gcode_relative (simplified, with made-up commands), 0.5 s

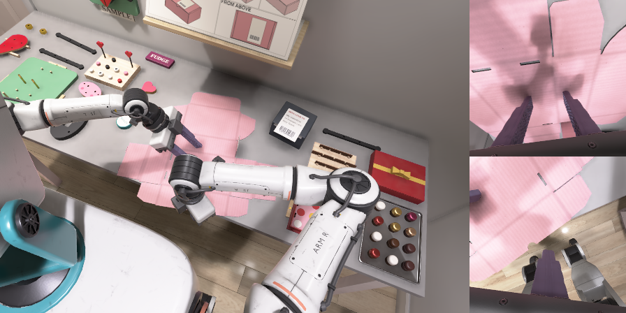R 292 -56 853, 0 -1 -100, -55 -83 1, 0. L 487 33 819, 11 -53 -84, 98 20 0, 58. Base. Camera 90 -191 1601, 48 11 -87, 34 -94 7

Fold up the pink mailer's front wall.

T1 G91 G1 X2.0 Y1.8 Z-22.2 A0.0 B0.0 C0.0 S0.5
T2 G91 G1 X0.0 Y0.0 Z0.0 A0.0 B0.0 C0.0 S58.0
